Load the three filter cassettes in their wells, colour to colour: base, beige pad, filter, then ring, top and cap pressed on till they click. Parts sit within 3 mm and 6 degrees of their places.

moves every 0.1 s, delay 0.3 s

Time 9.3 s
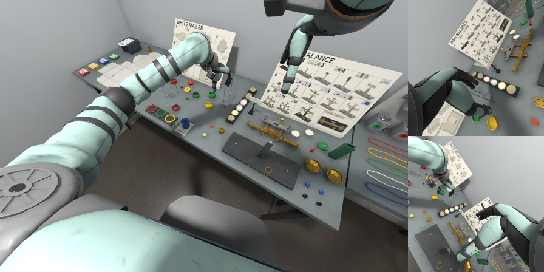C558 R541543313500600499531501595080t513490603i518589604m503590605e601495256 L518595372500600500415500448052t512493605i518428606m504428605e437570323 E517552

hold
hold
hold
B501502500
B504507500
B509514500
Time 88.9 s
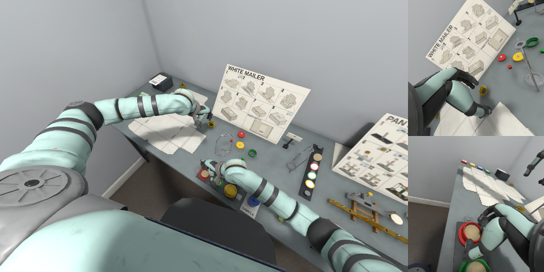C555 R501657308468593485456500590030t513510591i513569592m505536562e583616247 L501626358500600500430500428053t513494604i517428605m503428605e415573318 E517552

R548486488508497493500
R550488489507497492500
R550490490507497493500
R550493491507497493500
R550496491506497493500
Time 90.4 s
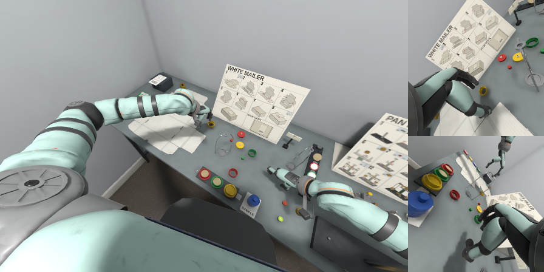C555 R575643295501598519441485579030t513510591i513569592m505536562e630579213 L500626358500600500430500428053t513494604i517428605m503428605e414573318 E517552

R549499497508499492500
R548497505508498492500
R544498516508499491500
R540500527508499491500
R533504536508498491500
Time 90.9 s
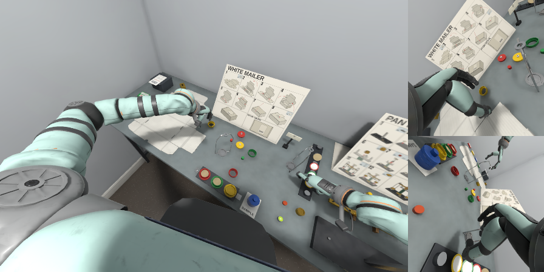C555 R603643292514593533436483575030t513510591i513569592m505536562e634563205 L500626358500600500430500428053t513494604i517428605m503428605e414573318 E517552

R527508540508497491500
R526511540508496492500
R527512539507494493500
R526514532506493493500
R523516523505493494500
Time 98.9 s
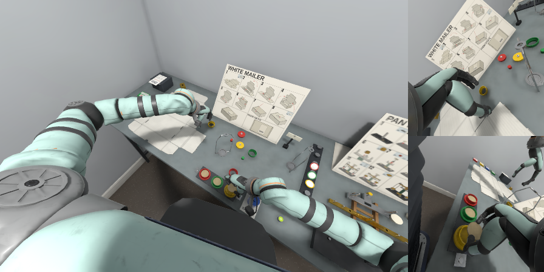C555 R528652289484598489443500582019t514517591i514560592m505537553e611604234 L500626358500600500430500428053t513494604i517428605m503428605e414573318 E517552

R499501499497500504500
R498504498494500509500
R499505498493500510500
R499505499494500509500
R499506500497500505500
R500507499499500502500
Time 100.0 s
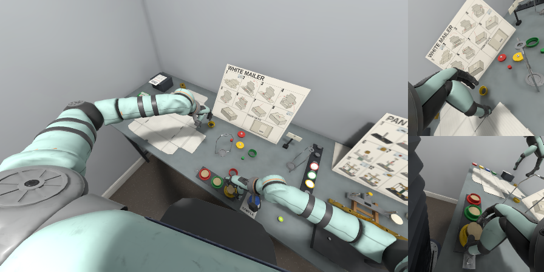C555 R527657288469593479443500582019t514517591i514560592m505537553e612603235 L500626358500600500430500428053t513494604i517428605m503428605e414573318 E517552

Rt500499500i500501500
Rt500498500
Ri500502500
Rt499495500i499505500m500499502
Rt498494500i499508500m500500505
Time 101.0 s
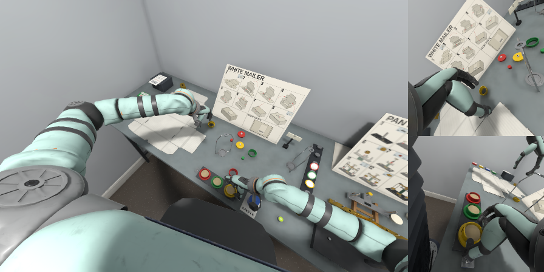C555 R528658289469593479443500582029t512511591i513567592m505537557e612602235 L500626358500600500430500428053t513494604i517428605m503428605e414573318 E517552

hold
R501489499
R504479498501500499500
R514475494502500498500
R525475490502500497500
R536481487502500496500
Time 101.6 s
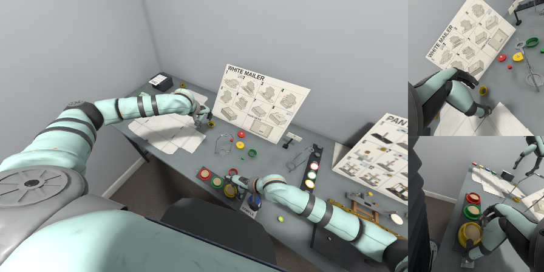C555 R528656289470593479443500582030t513510591i513569592m505536562e613602235 L500626358500600500430500428053t513494604i517428605m503428605e414573318 E517552

R543487485503500496500
R547492484503500496500
R547496484503500495500
R547498486503500495500
R548499490502500496500
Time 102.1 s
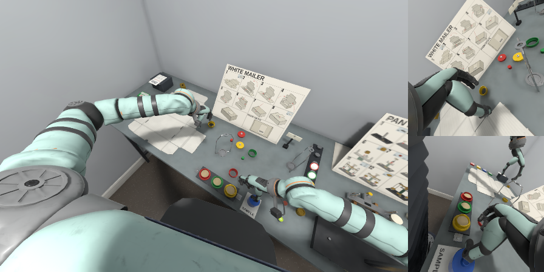C555 R544646284475596484443499582030t513510591i513569592m505536562e625589227 L500626358500600500430500428053t513494604i517428605m503428605e414573318 E517552

R548500495502500495500
R548499500503500495500
R548498507503500495500
R547499512503500495500
R545500516503500495500
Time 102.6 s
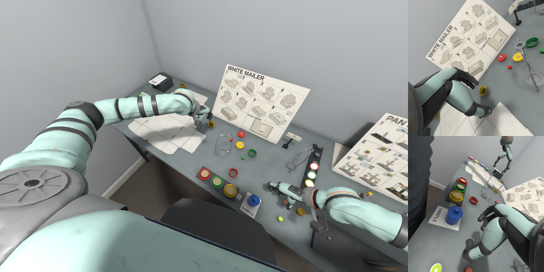C555 R571645278484598489443500582030t513510591i513569592m505536562e634568215 L500626358500600500430500428053t513494604i517428605m503428605e414573318 E517552

R544500518503500495500
R544501519503499495500
R543504519503499496500
R538508517503500496500
R531511514503500496500
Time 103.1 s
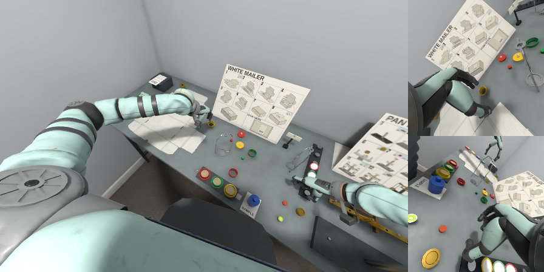C555 R597645285492600495444500583030t513510591i513569592m505536562e635558215 L500626358500600500430500428053t513494604i517428605m503428605e414573318 E517552

R520513509502500497500
R509513505502500497500
R503507501
R500501499
hold
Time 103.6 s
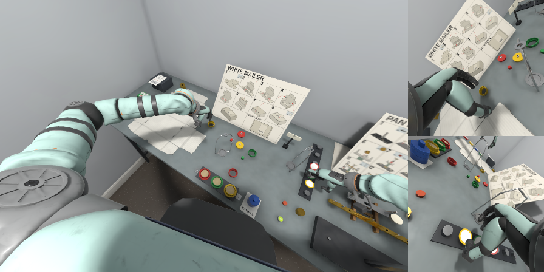C555 R616651294498600499443500582030t513510591i513569592m505536562e634565217 L500626358500600500430500428053t513494604i517428605m503428605e414573318 E517552

hold
hold
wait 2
R498498500
hold
hold
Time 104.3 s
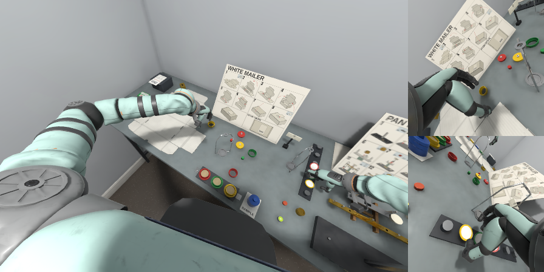C555 R617653295500600500443500582030t513510591i513569592m505536562e634567218 L500626358500600500430500428053t513494604i517428605m503428605e414573318 E517552

R499498499
hold
R499504499
R499513500
R498516501
R499512500
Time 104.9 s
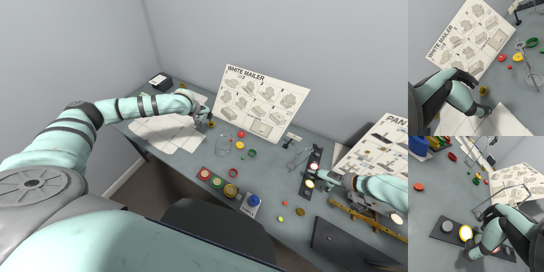C555 R617653295500600500443500582030t513510591i513569592m505536562e634567218 L500626358500600500430500428053t513494604i517428605m503428605e414573318 E517552

R499508499
R499504499
R499501499
hold
hold
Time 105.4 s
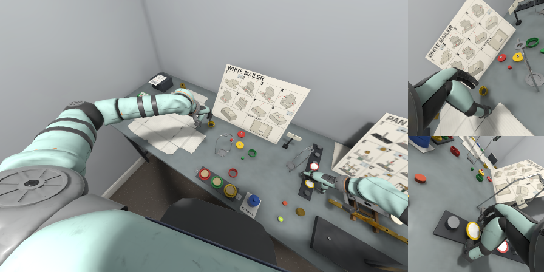C555 R617660295500600500443500582030t513510591i513569592m505536562e632573219 L500626358500600500430500428053t513494604i517428605m503428605e414573318 E517552

Rt500502500i500498500
Rt501504500i501496500
Ri501495500
Rt501505500i501495500
Ri500495500
Rt500503500i500495500
Ri500495500
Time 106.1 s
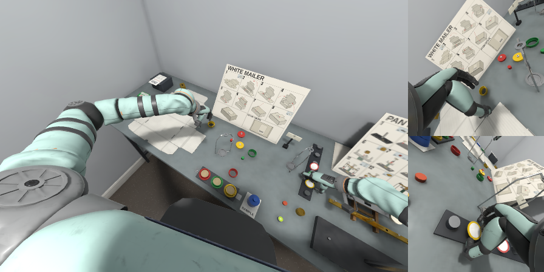C555 R617661295500600500443500582026t513513591i513566592m505536562e632573219 L500626358500600500430500428053t513494604i517428605m503428605e414573318 E517552

Rt500499500i500499500
Rt500500499i501498499
Rt500502499i501497498m500500498
Rm500500497
Rt500504499i500495499
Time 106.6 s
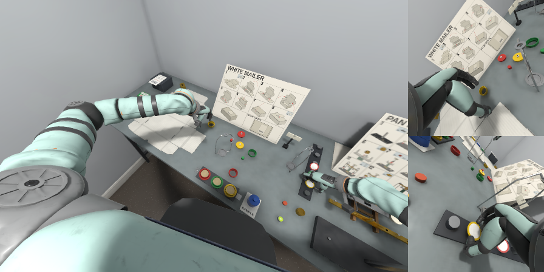C555 R617661295500600500443500582020t513515591i514560592m505536562e632573219 L500626358500600500430500428053t513494604i517428605m503428605e414573318 E517552

Rm500500497
hold
Rm500500497
R500498500
R499490499
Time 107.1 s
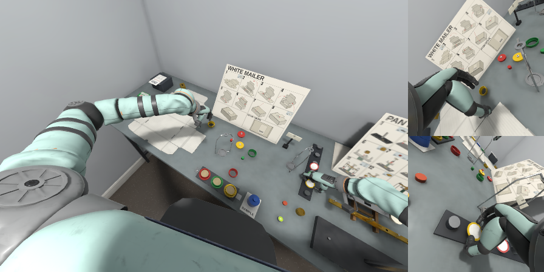C555 R617661295500600500443500582019t514516591i514559591m505537559e632573219 L500626358500600500430500428053t513494604i517428605m503428605e414573318 E517552

R496480498499500501500t500503499m500500498
R488472494
R478468490499500502500
R467473484499500502500i501495498m500501498
R459481480498500503500
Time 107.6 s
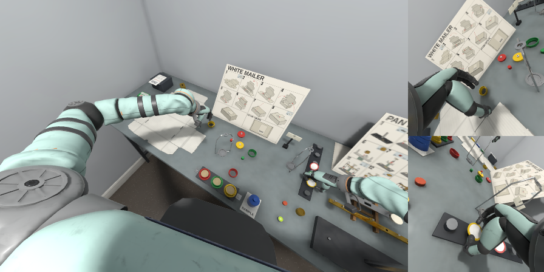C555 R616657295499600500443500582018t514517591i514559592m505537556e633570218 L500626358500600500430500428053t513494604i517428605m503428605e414573318 E517552

R455488479498500503500
R453493479498500503500
R452497479498500503500
R451499481498500503500
R450499487498500503500
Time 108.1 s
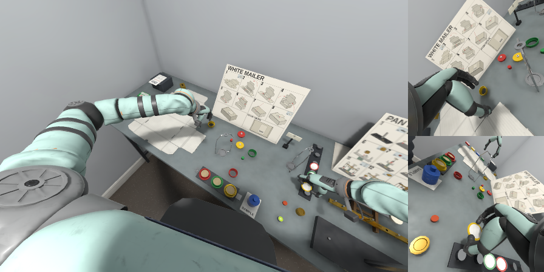C555 R598645286496600497443500582018t514518591i514559592m505538553e635558215 L500626358500600500430500428053t513494604i517428605m503428605e414573318 E517552

R450498493499500503500
R450498499499500503500
R449499504498500503500
R450499509498500502500
R451499513499500502500
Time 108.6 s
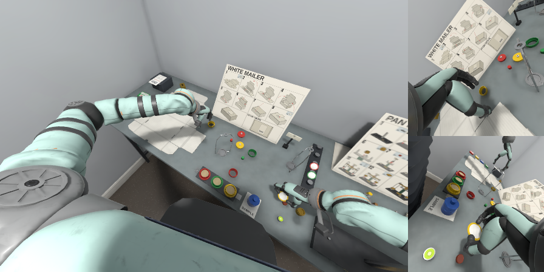C555 R572644278491599494443500582018t514518591i514559592m505538553e633569214 L500626358500600500430500428053t513494604i517428605m503428605e414573318 E517552

R451501514499500503500
R453504514499500503500
R458507512499500502500
R465511509499500501500
R477513505499500501500
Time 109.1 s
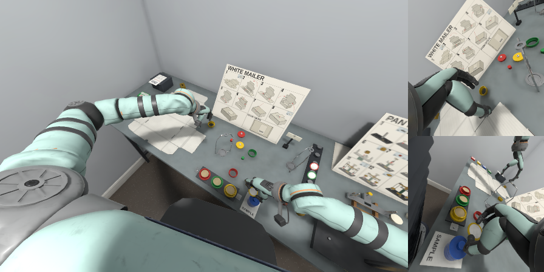C555 R544645284487599491443500582018t514518591i514559592m505538553e623592226 L500626358500600500430500428053t513494604i517428605m503428605e414573318 E517552

R488513503
R495507500500500501500
R500502499
R501499499
hold
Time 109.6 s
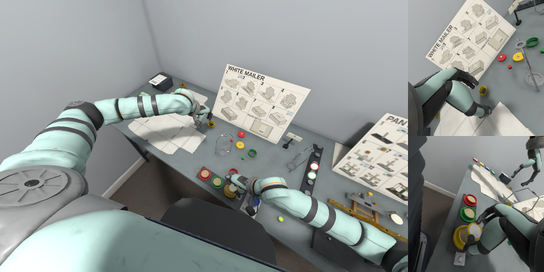C555 R528652289484598489443500582018t514518591i514559592m505538553e611604235 L501626358500600500430500428053t513494604i517428605m503428605e414573318 E517552

hold
hold
hold
R501499499
hold
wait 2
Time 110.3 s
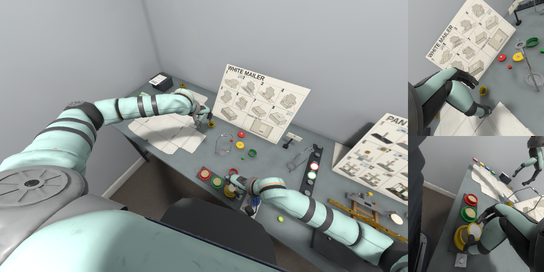C555 R528652289484598489443500582018t514518591i514559592m505538553e611604234 L500626358500600500430500428053t513494604i517428605m503428605e414573318 E517552

R499501499498500504500
R498504498495500507500
R498505498494500508500
R499505498495500508500
R500506499497500505500
R500507499
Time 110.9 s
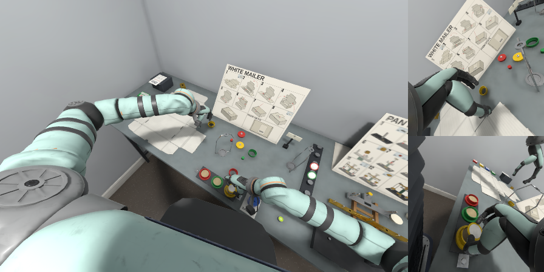C555 R528654288478597485443500582018t514518591i514559592m505538553e611604235 L500626358500600500430500428053t513494604i517428605m503428605e414573318 E517552

R499505499
R500504499
R501501500
R502499501
R502499501t499500499i500498499m500500502
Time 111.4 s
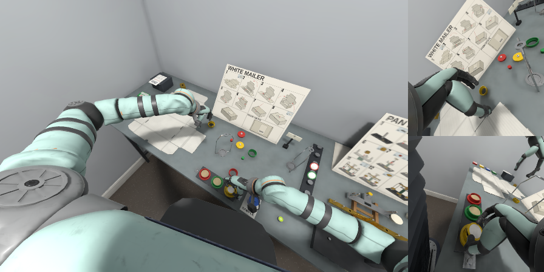C555 R527657288471594480443500582018t514518591i514559592m505538553e612603235 L500626358500600500430500428053t513494604i517428605m503428605e414573318 E517552

Rt498496500i499505500m500499506
Rt499493500i499509500m500500507
Rt499493500i499510500m500500505
Rm500500505
hold
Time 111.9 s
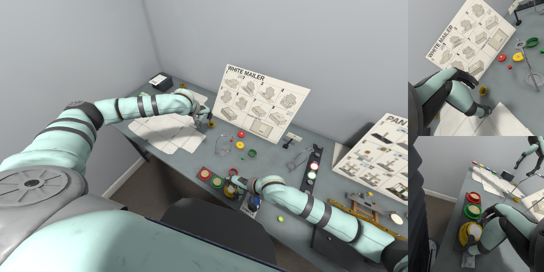C555 R528658288471594480443500582019t513517591i514559591m505537555e612603235 L500626358500600500430500428053t513494604i517428605m503428605e414573318 E517552

hold
hold
hold
R501489499501500500500i500499500
R504478498502499499500
R515474495505498496500
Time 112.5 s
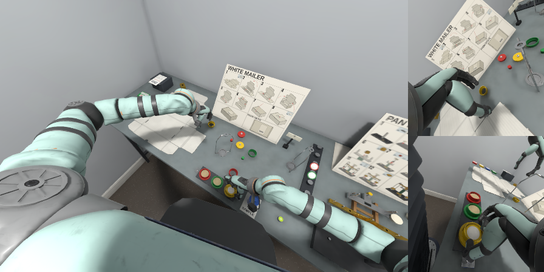C555 R528658289471594480443500582030t513510591i513569591m505537563e612603235 L500626358500600500430500428053t513494604i517428605m503428605e414573318 E517552

R529476491508497493500
R541482488509497492500
R548490487510496491500
R550495488510496491500
R551498490510496491500
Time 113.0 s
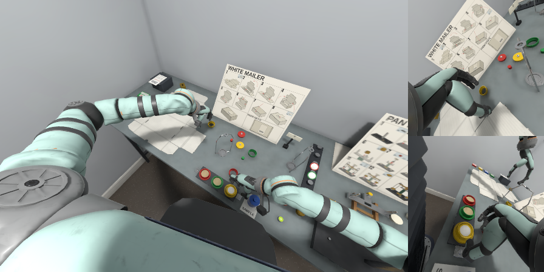C555 R535648287478597487441497581030t513510591i513568591m505537563e619597232 L500626358500600500430500428053t513494604i517428605m503428605e414573317 E517552

R551499493510496491500
R551499496510497491500
R551499500510497491500
R551500504510496490500
R550500509510496490500
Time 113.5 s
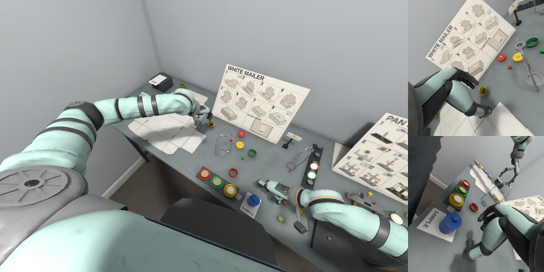C555 R563646282494600505434492575030t513510591i513568591m505537563e631577216 L500626358500600500430500428053t513494604i517428605m503428605e414573318 E517552

R549499512510497491500
R548499516510497491500
R547500519510497491500
R546502521511497490500
R544504522511496490500
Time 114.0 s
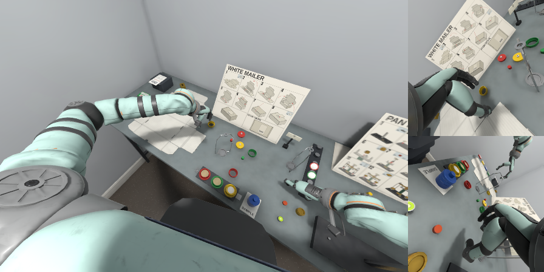C555 R592646286510596524428490569030t513510591i513568591m505537563e635562211 L500626358500600500430500428053t513494604i517428605m503428605e414573318 E517552

R538509520509497492500
R531514516508498493500
R519517509506498494500
R508516503504499495500
R502509501
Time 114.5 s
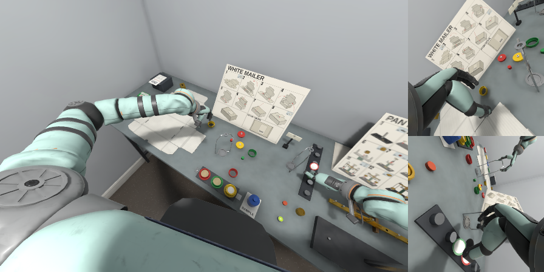C555 R617649298523587543422490562030t512510591i513568591m505537563e635559217 L500626358500600500430500428053t513494604i517428605m503428605e414573318 E517552

hold
hold
hold
hold
hold
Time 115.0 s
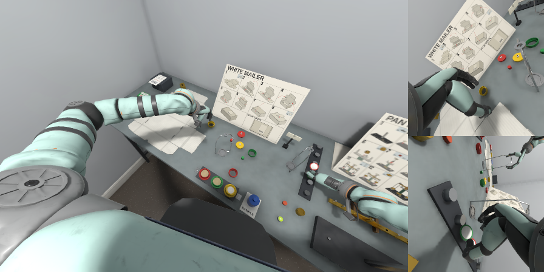C555 R623655302528582549420491560030t512510591i513568591m505537563e634567218 L500626358500600500430500428053t513494604i517428605m503428605e414573318 E517552

R498498499
hold
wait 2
R501506505
R503513510
R503512509
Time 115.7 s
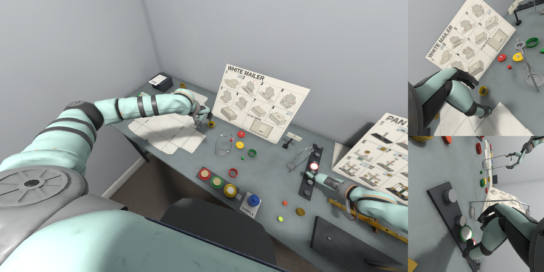C555 R622655301528583549420492560030t512510591i513568591m505537563e634567217 L500626358500600500430500428053t513494604i517428605m503428605e414573318 E517552

R502508506
R501504503
R500501501
R500500500
hold
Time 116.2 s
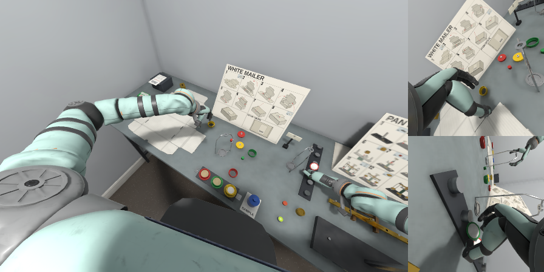C555 R624661305528583549420491560030t512510591i513568591m505537563e633571222 L500626358500600500430500428053t513494604i517428605m503428605e414573318 E517552

hold
Rt500502500i500497500
Rt501505500i501495500
hold
Rt501505500i501495500
Ri500495500
Ri500495500
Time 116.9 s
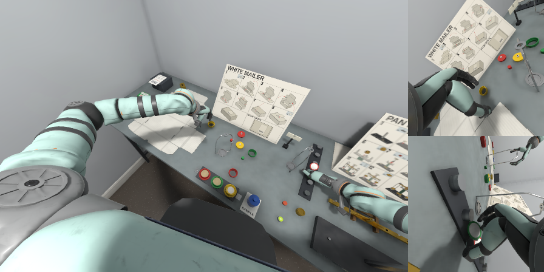C555 R624662306528583549420491560027t513511591i513566591m505537563e632572223 L500626358500600500430500428053t513494604i517428605m503428605e414573318 E517552

Rt500502500i500495500
Rt500499499i500499499m500500499
Rt500502499i501498499m500500497
hold
Rt500504499i500496499m500500497
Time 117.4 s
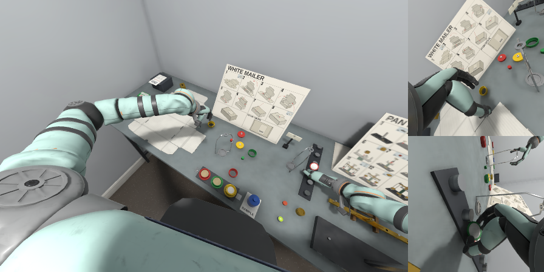C555 R624662306528583549420492560020t513515591i514560592m505537563e632572223 L500626358500600500430500428053t513494604i517428605m503428605e414573318 E517552

Rt500504499i500495499m500500497
hold
Rm500500497
hold
R499497499
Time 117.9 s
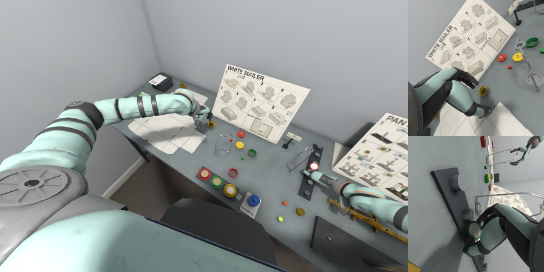C555 R624662306528583549420492560019t513516591i514560591m505537559e632572223 L500626358500600500430500428053t513494604i517428605m503428605e414573318 E517552

R499489499
R497480498499501501500
R490470493497502504500
R482464487495503506500
R471469478494504506500
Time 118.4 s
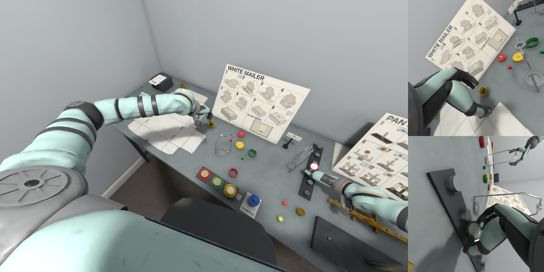C555 R624659306528583549420492560019t513517591i514560591m505537556e633570223 L500626358500600500430500428053t513494604i517428605m503428605e414573318 E517552

R462479471494505506500
R457488468493505507500
R456494468493504507500
R454498470494504507500
R452499474494505507500
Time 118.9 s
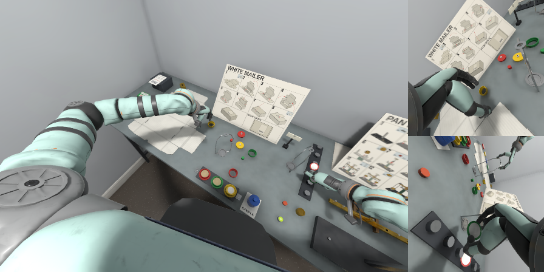C555 R610645295523590538426490567019t513517591i514560591m505537556e635560212 L500626358500600500430500428053t513494604i517428605m503428605e414573318 E517552

R451498478493505507500
R450498482493505507500
R448498487494504507500
R446498492494504507500
R446498499493505507500
